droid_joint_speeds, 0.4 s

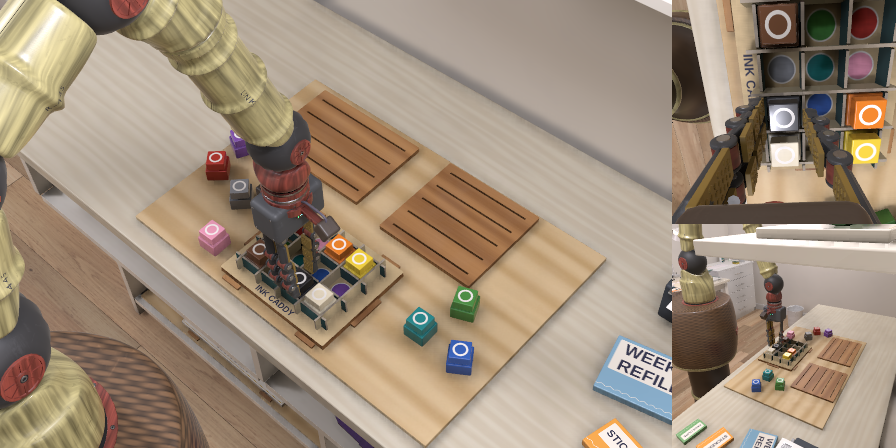R joints 28 10 46 102 1 21 -87, 418 -207 896, 0 1 -100, 84 -54 0, 37. Torso joints 305. Base. Camera -449 -526 2109, 61 18 -77, 20 -98 -7

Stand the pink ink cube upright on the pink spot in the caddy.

[-0.33, -0.09, -0.06, 0.04, -0.08, 0.09, 0.39, 0.69, 0.000, 0.000, 0.000, 0.000]
